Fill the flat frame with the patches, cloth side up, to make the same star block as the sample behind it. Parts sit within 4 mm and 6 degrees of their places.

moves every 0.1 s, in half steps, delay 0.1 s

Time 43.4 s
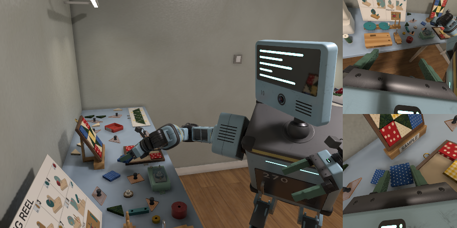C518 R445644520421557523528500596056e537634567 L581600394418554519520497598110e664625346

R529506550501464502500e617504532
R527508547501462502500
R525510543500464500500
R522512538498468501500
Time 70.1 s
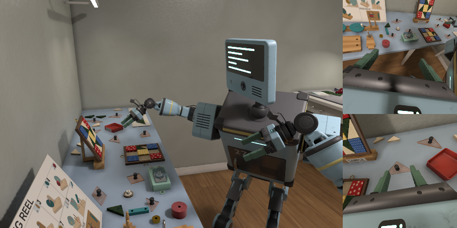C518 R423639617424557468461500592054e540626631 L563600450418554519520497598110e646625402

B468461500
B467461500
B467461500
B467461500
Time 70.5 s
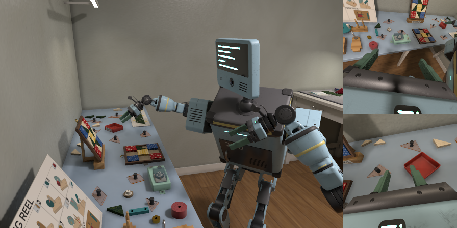C518 R417639639424557468461500592054e533626652 L556600471418554519520497598110e639625423

B466460500
B466460500
B466460500
B467460500
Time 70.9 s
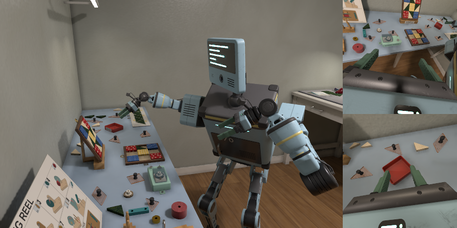C518 R410639661424557468461500592054e526626674 L549600493418554519520497598110e632625445

B467461500
B467462500
B468463500
B469463500
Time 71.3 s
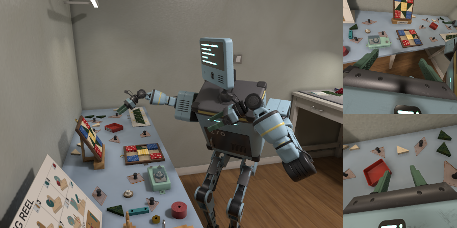C518 R403639682424557468461500592054e520626696 L543600515418554519520497598110e626625467

B470464500
B471465500
B472467500
B473469500
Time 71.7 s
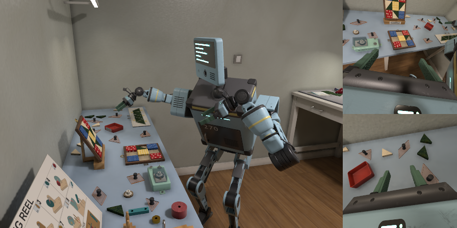C518 R397639701424557468461500592054e514626715 L536600534418554519520497598110e619625486

B475470500
B476471500
B478473500
B479475500
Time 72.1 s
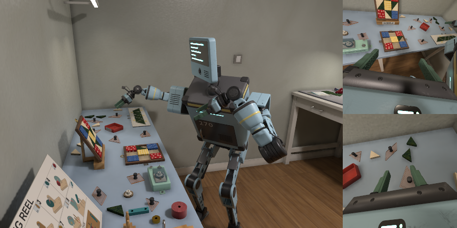C518 R392639717424557468461500592054e508626730 L531600549418555519520497598110e614625501

B481478500
B483480500
B484482500
B486484500
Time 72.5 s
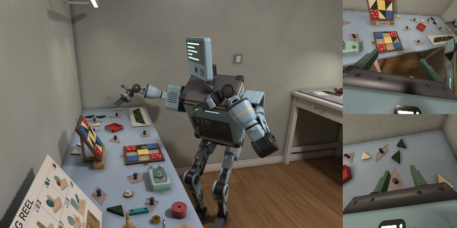C518 R388639728424557468461500592054e505626742 L528600561418555519520497598110e611625513

B488486500
B491488500
B493491500
B495494500
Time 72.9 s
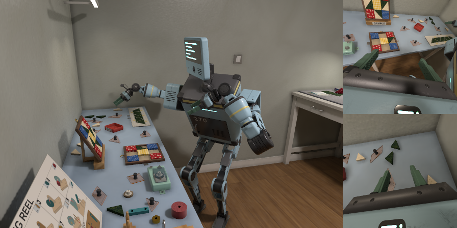C518 R386639735424557468461500592054e503626748 L526600567418555519520497598110e609625519

B496496500
hold
hold
hold
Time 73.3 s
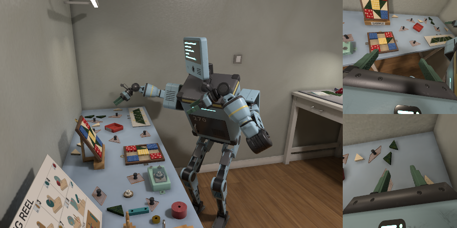C518 R386639736424557468461500592054e502626750 L525600569418555519520497598110e608625521

R485500490500498500500
R469504481
R451506470500496500500
R440506463500494500500
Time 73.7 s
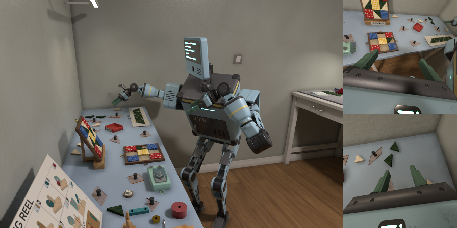C518 R379640732425557466459500591054e496625749 L525600569418554519520497598110e608625521

R427510456500492500500
R418512453500492500500
R416516449500492500500
R418520450501494502500
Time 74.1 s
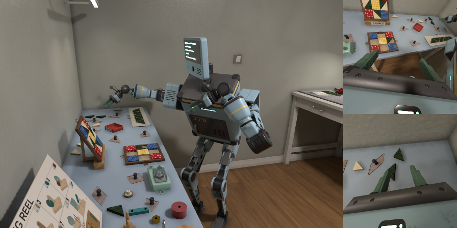C518 R362642722427557461453501588054e478624744 L525600569418554519520497598110e608625521

R423524454501494502500
R431526459500494500500
R445528469500494500500
R459528477
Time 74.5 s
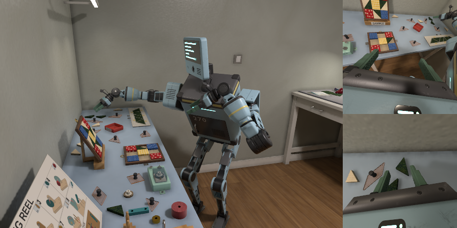C518 R347648712429557458449500586054e463624735 L525600569418555519520497598110e608625521

R476522486501498502500
R487514494
R495506499
hold
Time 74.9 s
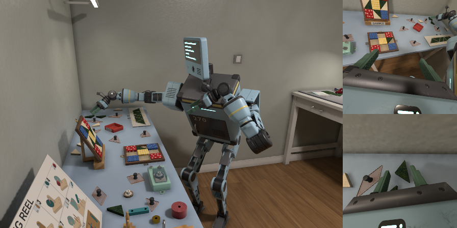C518 R344651710429556457448500585054e460624732 L525600569418554519520497598110e608625521

hold
hold
R493506495499498498500
R483510491
R482512489
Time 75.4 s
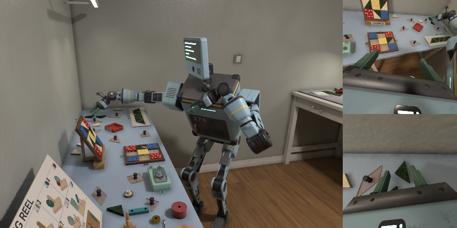C518 R343652710430556456447501585054e458624731 L526600569418554519520497598110e608625521

R487514494
R494516497
R496516498
R499512498
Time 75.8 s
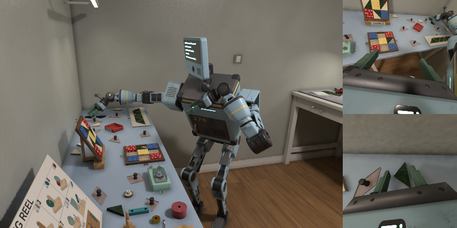C518 R340655708430557456447501585054e456625729 L525600569418554519520497598110e608625521

R500506500
hold
hold
R500500500500500500479
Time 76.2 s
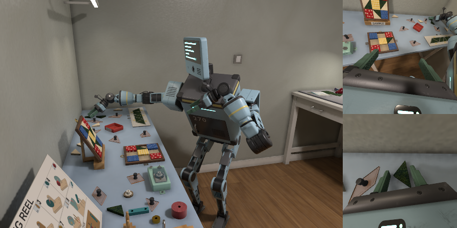C518 R340657708430557456447500585054e456625729 L525600569418554519520497598110e608625521

hold
hold
hold
hold
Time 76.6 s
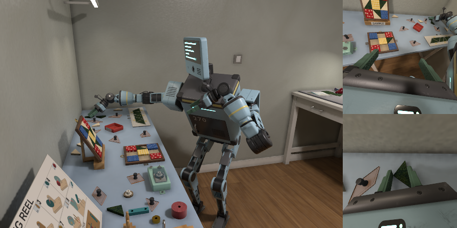C518 R340657708430557456447500585038e456625729 L525600569418554519520497598110e608625521

hold
hold
R500488500500498500495
R502474496
R512460484502498499504
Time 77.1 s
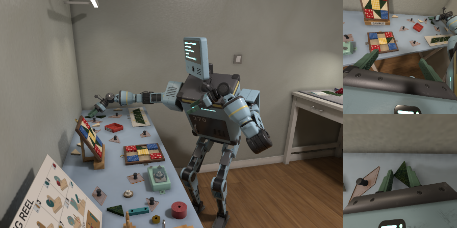C518 R340655708430557456446501584037e456624729 L525600569418555519520497598110e608625521

R523454468502496499500
R540460445500494500500
R556472424498492501500
R565484412498492501500
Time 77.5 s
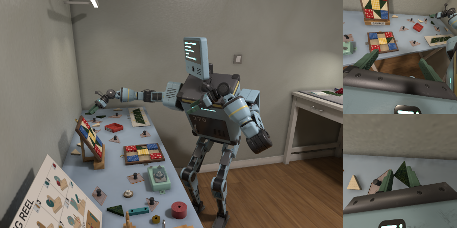C518 R347646699432557454444500583036e462622734 L525600569418555519520497598110e608625521

R567492407498492501500
R567498407499492498500
R568500409499492498500
R568500409500490500500
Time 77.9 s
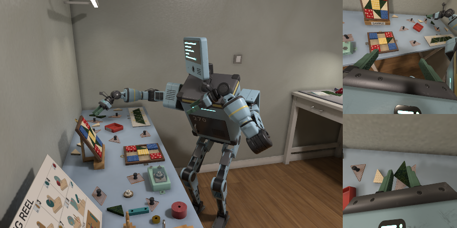C518 R361645679434557451440500580036e468621739 L525600569418555519520497598110e608625521

R568502409499490498500
R567502407499492498500
R567500407500492500500
R567500407500492500500e487496494
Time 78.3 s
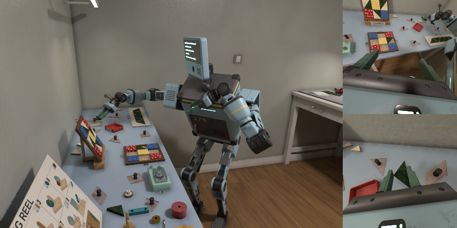C518 R376645659437557447435500576036e468621739 L525600569418555519520497598110e608625521

R568500409499492498500e480492489
R568500409499492498500
R566500410499492498500
R566500410500492500500
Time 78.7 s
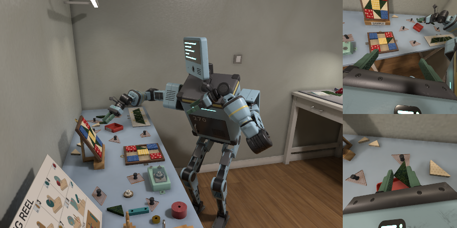C518 R390645639440557443431500573036e462621735 L525600569418554519520497598110e608625521

R567502411500492500500e455492466
R567502411499492498500e447480456
R566500410499492498500
R566500410502492499500
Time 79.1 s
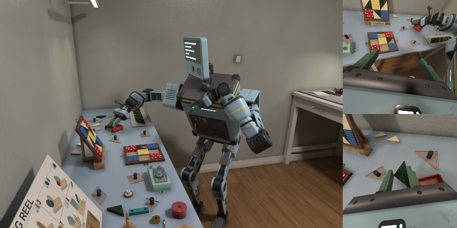C518 R405645619444557440427500569036e451617726 L525600569418555519520497598110e608625521

R567500411502492499500
R567500411500492500500
R567502411500492500500
R566502410499492498500
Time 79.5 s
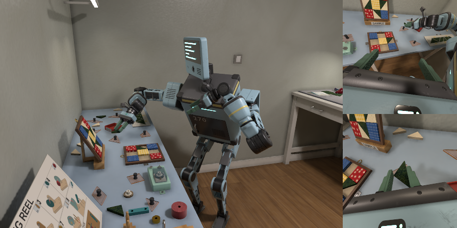C518 R419645600447556437423500564036e437608708 L525600569418555519520497598110e608625521

R566502410501492497500e451450385
R565502412502492499500e463456378
R565500412500492500500e474464377
R566500410500492500500
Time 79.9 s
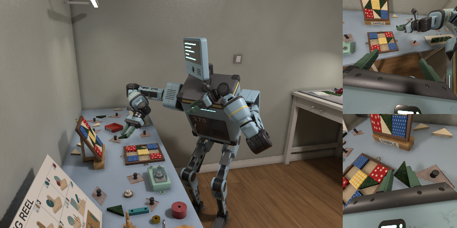C518 R434645579451557434420500560036e429598682 L525600569418555519520497598110e608625521

R564504411500492500500
R560508415500494500500
R556512424500494500500
R544518440500494500500
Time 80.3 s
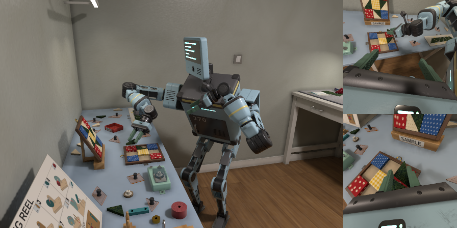C518 R448646560454557431417500556036e430593656 L525600569418555519520497598110e608625521

R533522456500494500500
R519518473
R511514487
R504508495
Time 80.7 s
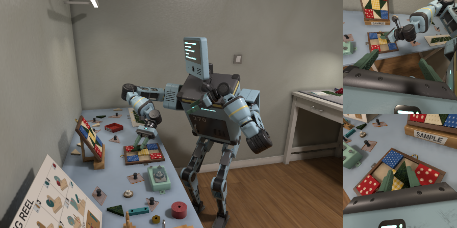C518 R454650552456557430415500553036e432594646 L525600569418555519520497598110e608625521

hold
hold
hold
R490500490
R482500480
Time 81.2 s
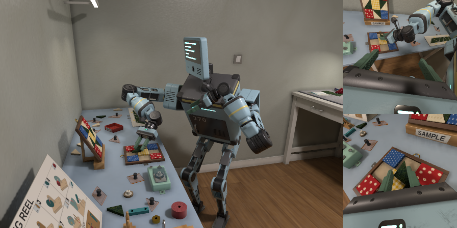C518 R454651551457557430415500553036e432595646 L525600569418554519520497598110e608625521

R480500477500502500500
R483500478
R487500485
R491502492
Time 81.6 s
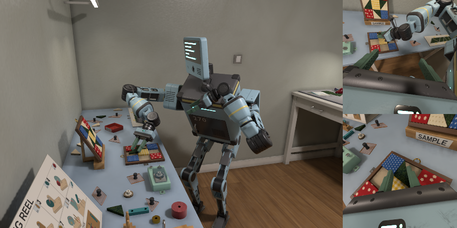C518 R450651546456557431416500554036e432594644 L525600569418554519520497598110e608625521

R495504496
R499506498
R500508500
R500506500
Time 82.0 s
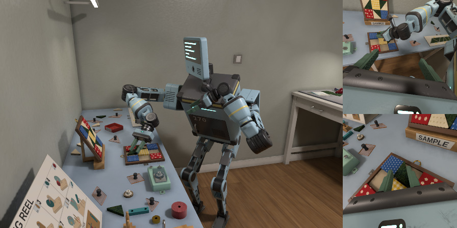C518 R449652545456557430416500554036e432595644 L525600569418554519520497598110e608625521

R500504500
hold
R502502499
R505502497
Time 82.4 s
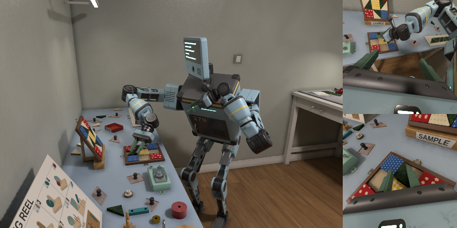C518 R449653545456557430416500554036e432595643 L525600569418554519520497598110e608625521

hold
hold
hold
hold
